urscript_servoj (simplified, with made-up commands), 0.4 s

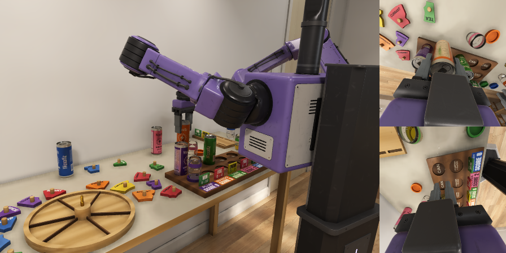R joints 138 20 37 105 -28 -67 143, 479 -119 172, 0 0 -100, -97 -25 0, 15. L joints 122 41 58 107 84 89 -128, 481 164 180, 1 0 -100, 37 -93 0, 53. Torso joints 679. Base. Camera -474 677 466, 84 -48 -25, -49 -87 4
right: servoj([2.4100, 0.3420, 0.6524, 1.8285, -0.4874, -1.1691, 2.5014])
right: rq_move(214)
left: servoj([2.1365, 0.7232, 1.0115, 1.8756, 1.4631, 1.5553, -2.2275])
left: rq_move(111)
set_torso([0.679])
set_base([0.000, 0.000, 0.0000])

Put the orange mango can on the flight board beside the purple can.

right: servoj([2.4104, 0.3411, 0.6524, 1.8290, -0.4882, -1.1681, 2.5021])
left: servoj([2.0733, 0.6943, 1.0216, 2.0292, 1.4193, 1.4478, -2.1178])
left: rq_move(128)
